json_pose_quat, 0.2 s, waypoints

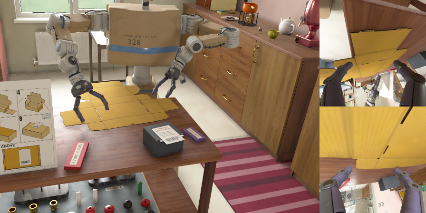R 620 -277 846, 46 44 -77, -46 86 22, 100, tips 0 -58 146, 0 58 147. L 429 41 847, 44 -54 -72, 89 40 24, 100, tips 0 59 146, 0 -58 147. Base. Camera 1860 -245 1497, -88 18 -44, 16 98 6
{"right": {"position": [0.620, -0.277, 0.846], "rotation": [0.286, -0.193, 0.921, 0.180], "gripper": 0.100, "thumb": [0.000, -0.058, 0.146], "index": [0.000, 0.058, 0.147]}, "left": {"position": [0.429, 0.041, 0.847], "rotation": [0.364, 0.539, 0.753, -0.101], "gripper": 0.100, "thumb": [0.000, 0.059, 0.146], "index": [0.000, -0.058, 0.147]}, "base": [0.000, 0.000, 0.000]}

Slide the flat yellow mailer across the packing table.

{"right": {"position": [0.621, -0.277, 0.846], "thumb": [0.000, -0.059, 0.146], "index": [0.000, 0.058, 0.146]}}
